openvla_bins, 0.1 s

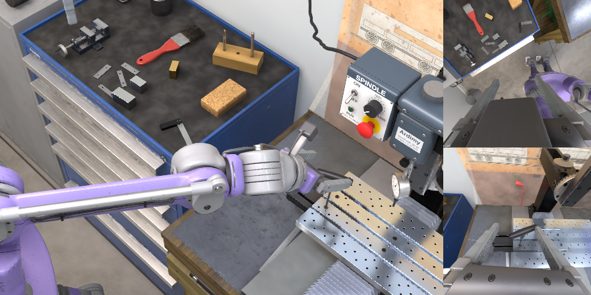R 203 42 1211, 59 0 81, 66 58 -48, 80. L -314 -291 1284, 1 64 77, 35 72 -60, 80. Camera 1182, -1 -64 -77

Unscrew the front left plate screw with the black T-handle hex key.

129 123 132 128 128 128 255 128 128 128 128 128 128 255
